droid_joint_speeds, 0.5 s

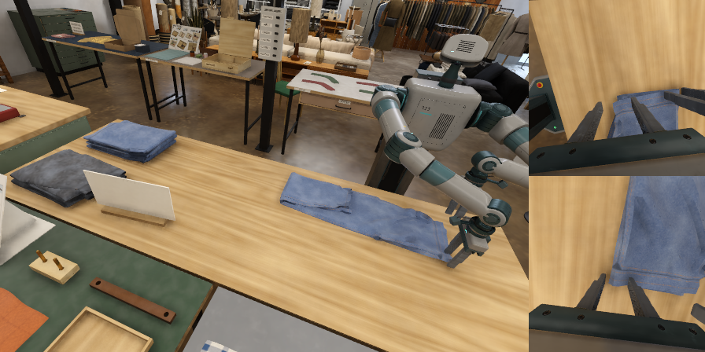R joints 86 -3 -101 59 -84 80 -26, 664 99 841, -7 0 -100, -100 4 7, 52. L joints 74 35 -81 131 -108 99 1, 475 124 890, 14 0 -99, 99 -4 14, 66. Torso joints 683. Base. Camera 1450 -450 1617, -77 -20 -61, -31 95 8

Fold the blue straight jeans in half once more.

[-0.01, 0.00, 0.00, -0.01, 0.00, -0.01, 0.00, 0.60, 0.00, 0.00, 0.00, 0.00, 0.00, 0.00, 0.00, 0.48, 0.000, 0.000, 0.000, 0.000]
